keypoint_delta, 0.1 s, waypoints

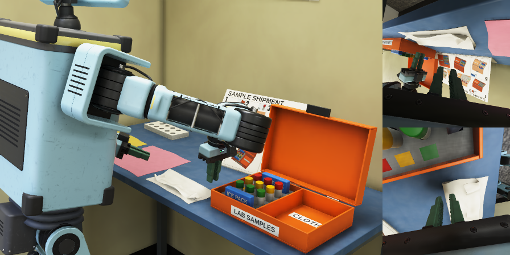R 81 573 1375, -9 99 11, -75 0 -66, 14. L -146 540 1479, 93 38 3, -3 -1 100, 14. Base. Camera 636, 1 28 96, 100 -2 0

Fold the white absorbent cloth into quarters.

R500500500509500508491500492 L506495506497506505495508481 B500500500
